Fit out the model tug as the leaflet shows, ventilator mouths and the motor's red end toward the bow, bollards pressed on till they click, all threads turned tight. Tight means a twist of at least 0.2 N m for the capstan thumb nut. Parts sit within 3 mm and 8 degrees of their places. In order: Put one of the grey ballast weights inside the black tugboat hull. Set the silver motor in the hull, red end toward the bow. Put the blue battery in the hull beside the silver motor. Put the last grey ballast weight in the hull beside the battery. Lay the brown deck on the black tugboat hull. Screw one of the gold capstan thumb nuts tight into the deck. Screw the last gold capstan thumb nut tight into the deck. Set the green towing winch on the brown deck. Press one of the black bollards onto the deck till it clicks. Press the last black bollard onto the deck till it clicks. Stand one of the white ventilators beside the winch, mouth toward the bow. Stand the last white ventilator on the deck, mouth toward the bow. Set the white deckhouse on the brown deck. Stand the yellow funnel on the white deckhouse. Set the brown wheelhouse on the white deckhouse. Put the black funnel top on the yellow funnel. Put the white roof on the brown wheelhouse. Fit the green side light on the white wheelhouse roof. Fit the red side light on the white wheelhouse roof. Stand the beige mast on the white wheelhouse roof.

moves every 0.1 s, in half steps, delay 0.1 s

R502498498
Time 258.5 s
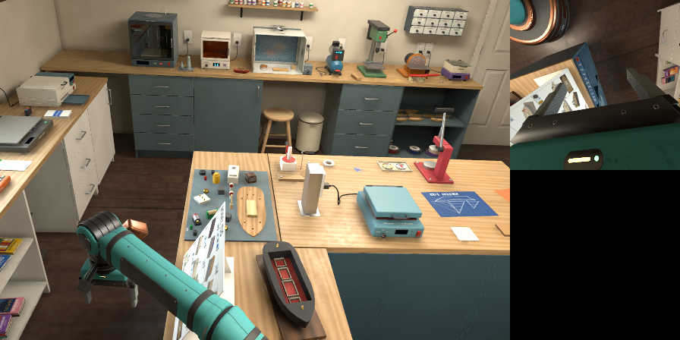C530 R417719446500600500400500505110

E509509
E533533
E567567
E600600
E622623
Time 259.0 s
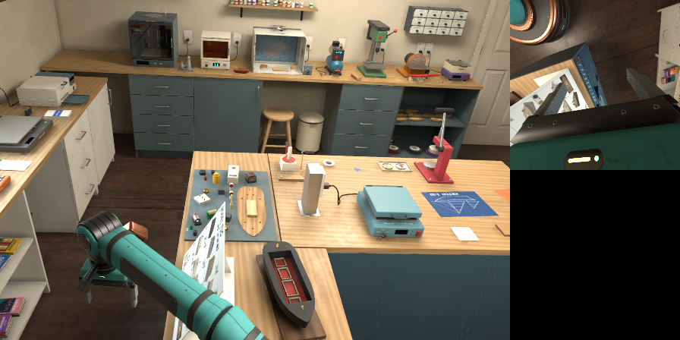C530 R417719446500600500400500505110

E630630
E621621
E597597
E562562
hold
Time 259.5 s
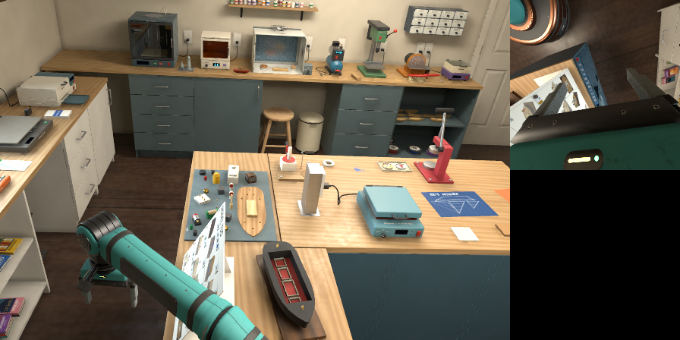C530 R417719446500600500400500505110

hold
hold
hold
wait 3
B503500500
B507500500
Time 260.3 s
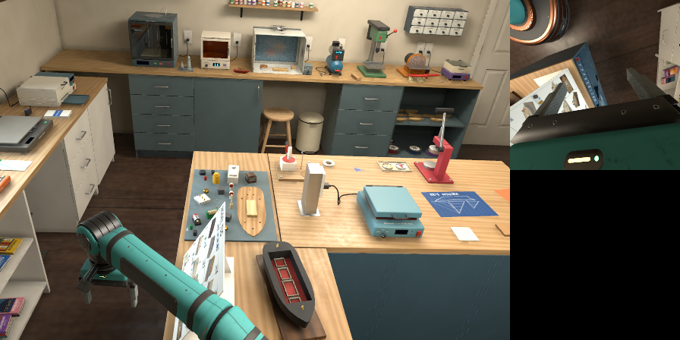C530 R417719446500600500400500505110

B508500500
hold
hold
B501500500
B503500500
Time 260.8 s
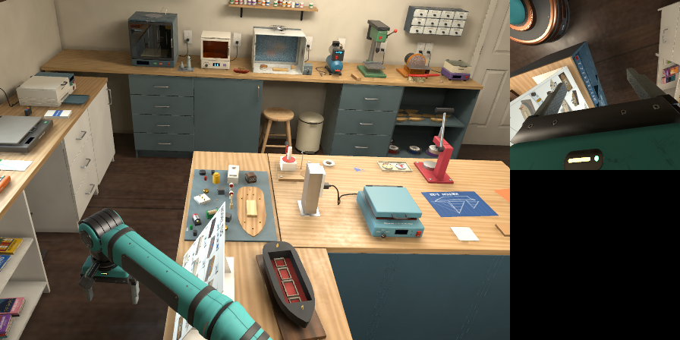C530 R418719448500600500400500505110

B504500500
B505500500
B505500500
B506500500
B507500500
